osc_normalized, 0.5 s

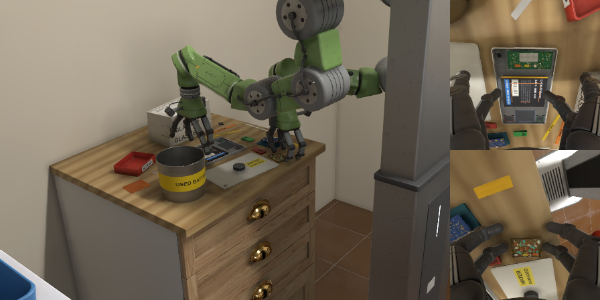R 306 -3 902, 1 1 -100, -93 36 0, 62, tips 18 -39 138, 18 39 138, -18 36 138, -18 -37 138. L 515 175 951, 1 0 -100, 99 -14 1, 126, tips 19 90 138, 18 -90 139, -18 -48 149, -18 40 146. Base. Camera -632 1230 1628, 63 -65 -41, -74 -67 -6

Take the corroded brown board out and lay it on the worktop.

[0.002, -0.001, 0.181, 0.000, 0.000, 0.000, 0.03, 0.000, 0.008, 0.000, 0.000, -0.016, 0.002, 0.000, 0.014, -0.001, 0.000, -0.007, -0.003, 0.000, 0.000, 0.000, 0.000, 0.000, 0.000, -1.00, 0.000, 0.000, 0.000, 0.000, 0.000, 0.000, 0.000, 0.000, 0.000, 0.000, 0.000, 0.000, 0.000, 0.000, 0.000]
